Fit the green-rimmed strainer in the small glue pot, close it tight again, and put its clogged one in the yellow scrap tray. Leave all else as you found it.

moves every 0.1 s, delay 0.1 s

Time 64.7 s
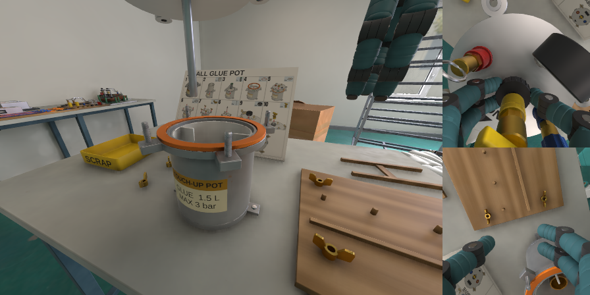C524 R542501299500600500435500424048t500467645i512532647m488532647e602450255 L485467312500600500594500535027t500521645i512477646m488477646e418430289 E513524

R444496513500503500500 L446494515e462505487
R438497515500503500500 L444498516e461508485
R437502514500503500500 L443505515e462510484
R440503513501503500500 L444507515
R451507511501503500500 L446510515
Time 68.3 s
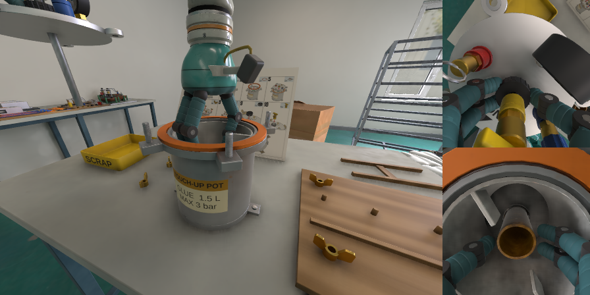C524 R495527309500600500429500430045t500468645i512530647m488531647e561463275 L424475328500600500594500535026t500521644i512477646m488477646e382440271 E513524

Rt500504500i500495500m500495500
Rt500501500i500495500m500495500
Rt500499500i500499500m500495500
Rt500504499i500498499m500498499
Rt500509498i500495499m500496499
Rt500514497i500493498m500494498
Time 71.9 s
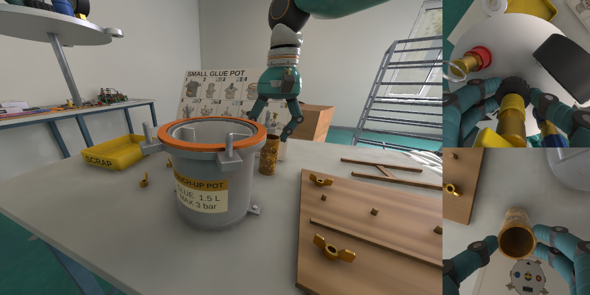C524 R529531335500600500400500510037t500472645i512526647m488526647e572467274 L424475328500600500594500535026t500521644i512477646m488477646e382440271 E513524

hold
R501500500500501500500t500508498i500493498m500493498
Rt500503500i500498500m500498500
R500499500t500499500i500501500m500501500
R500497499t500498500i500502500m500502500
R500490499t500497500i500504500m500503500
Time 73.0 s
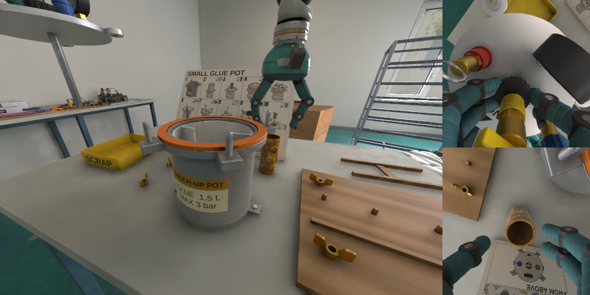C524 R531521333500600500400500507060t500461646i512538647m488537647e574461273 L424475328500600500594500535026t500521644i512477646m488477646e382440272 E513524

R531485465500486500500
R537488458499483500500
R541491455499481500500e551490467
R541493454499481500500e548491462 Le500497498
R541496453499481500500e545495459
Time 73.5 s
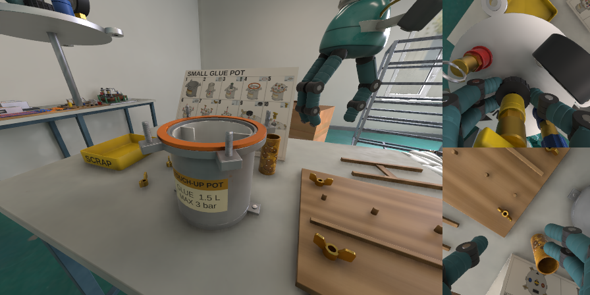C524 R550514313500600501402500478064t500459646i512540647m488539647e598455260 L424474328500600500594500535026t500521644i512477646m488477646e382440272 E513524

R541497453499481500500e542496456
R541500453499480501500e538497453
R541501454499480501500
R541501454499481500500
R540504453499481500500
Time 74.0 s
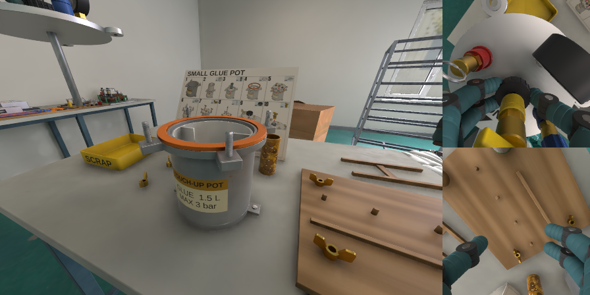C524 R572514288500600501416500445064t500459646i512540647m488539647e621453235 L424474328500600500594500535026t500521644i512477646m488477646e382440271 E513524

R539505454499481500500
R537506457499482500500
R532508464500485500500
R525509472500489500500
R516512482499493500500
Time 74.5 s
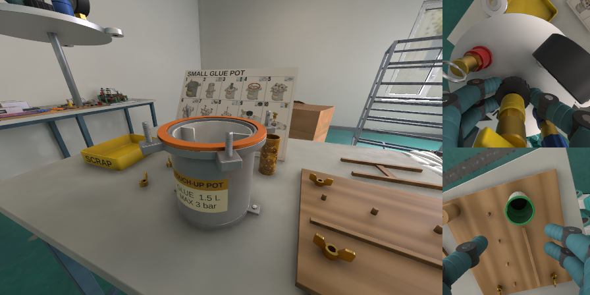C524 R591517266500600501437500422064t500459646i512540647m488539647e631451205 L424474328500600500594500535026t500521644i512477646m488477646e382440271 E513524

R509514490499496500500 Lt500461476i500536481
R504509496500498500500
hold
R500500500
hold
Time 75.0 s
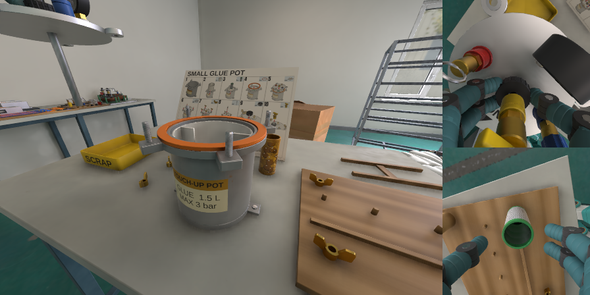C524 R594521262500600500442500419064t500459646i512540647m488539647e631451198 L424474328500600500594500535027t500521644i512477646m488477646e382440271 E513524

hold
R498505500t500504500i500496500m500496500
R497510500t500505500i500495500m500495500
R498514500t500505500i500495500
R499514500t500505500i500495500m500495500
R499511500t500505500i500495500m500495500
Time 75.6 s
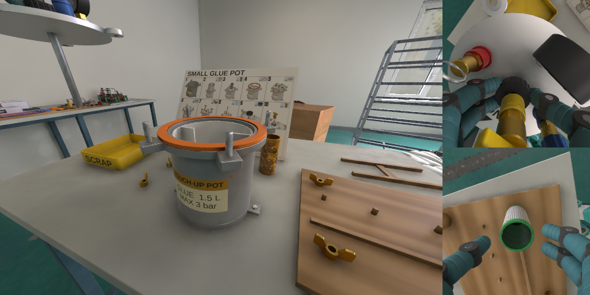C524 R594525262500600500442500419056t500463646i512536647m488536647e631452200 L424474328500600500594500535027t500521644i512477646m488477646e382440271 E513524

R500507500t500505500i500495500m500495500
R501504499t500505500i500495500m500495500
Rt500505500i500495500m500494500
Rt500505500i500495500m500494500
Rt500505500i500495500m500494500
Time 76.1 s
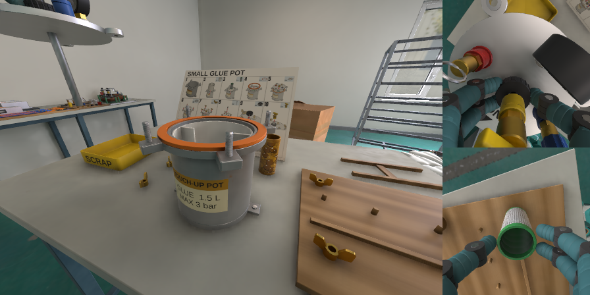C524 R593529262500600500442500419043t500470646i512529647m488529647e632453201 L424474328500600500594500535027t500521644i512477646m488477646e382440271 E513524

Rt500501500i500495500m500499500
Ri500498500
Rt500505499i500497499m500495499
R500499500t500510497i500495498m500492498
R500493500
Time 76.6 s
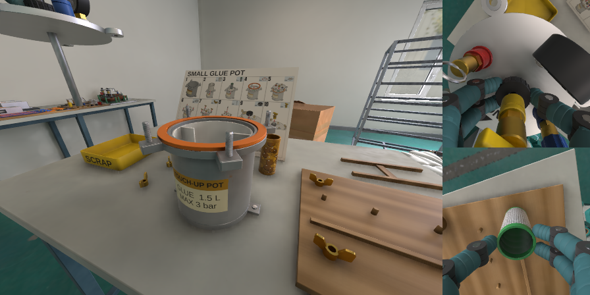C524 R593529262500600500442500419039t500471646i512526647m488527647e632453201 L424474328500600500594500535027t500521644i512477646m488477646e382440271 E513524

R499486500i500494499
R495481502i500494499
R490480505m500492498
R479478510500501500500e497494519
R469477515500502500500
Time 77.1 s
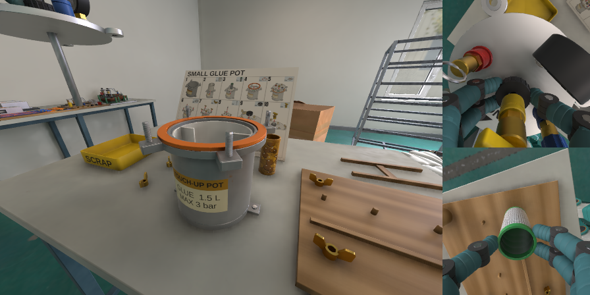C524 R591521264500600500442500419037t500473645i512526647m488526647e631452202 L424474328500600500594500535027t500521644i512477646m488477646e382440271 E513524

R460474520500502500500
R454473522499502500500
R450472524500503500500
R449474524500503500500
R449475524500503500500t500509498i500493498e470487551
